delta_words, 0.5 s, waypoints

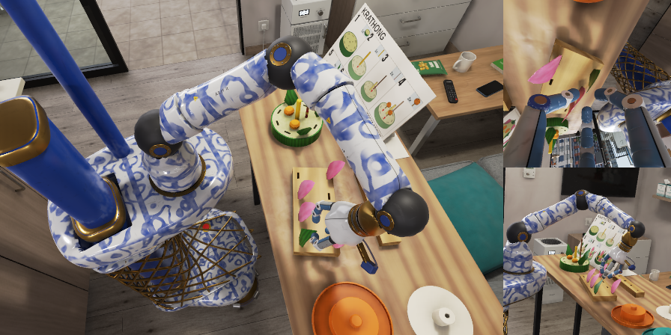R 130 671 262, -33 91 26, -94 -35 5, 27, tips 0 -22 147, 18 11 146, -19 10 147. Base. Camera 795, -4 84 54, 100 4 0

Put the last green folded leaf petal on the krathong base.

R left 33 down 58 away 4 ccw 1 tipright 1 open 1t500500500i500500500 B500500500
